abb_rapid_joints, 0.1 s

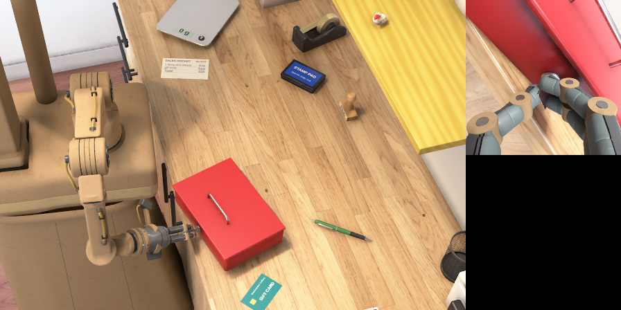R joints 92 69 94 -96 -86 77, 237 -233 33, 83 36 -43, 55 -39 73, 0, tips 0 -7 122, 10 4 122, -10 7 123. Torso joints 540. Camera 164 -1184 1518, 11 61 -78, 99 -15 2
MoveAbsJ [91.6,68.9,94.1,-96.1,-85.8,76.7], vmax, fine, tool0;
g_MoveTo 0.0;
Set_thumb [0.0,-6.8,121.8];
Set_index [9.7,3.8,121.6];
Set_middle [-9.7,6.9,123.3];
Set_torso [539.8];

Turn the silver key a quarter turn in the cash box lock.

MoveAbsJ [91.5,68.9,93.7,-96.0,-86.2,99.3], vmax, fine, tool0;
g_MoveTo 0.1;
Set_thumb [0.0,19.9,102.7];
Set_index [9.7,-13.8,111.4];
Set_middle [-9.7,-15.6,110.2];
